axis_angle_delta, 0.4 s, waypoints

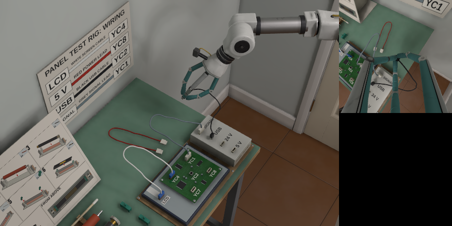R 639 -265 147, 47 32 -82, -2 -93 -37, 3, tips 0 -1 198, 10 5 199, -10 5 199. Base. Camera 172 761 1437, 29 -56 -78, -89 -46 0

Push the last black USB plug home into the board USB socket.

position: -1.4 1.5 0.7; rotation: -0.67 -0.15 0.73 9.7; gripper: 1.6; thumb: 0.0 0.5 -0.2; index: -2.9 -0.8 -1.3; middle: 3.0 -0.8 -1.3
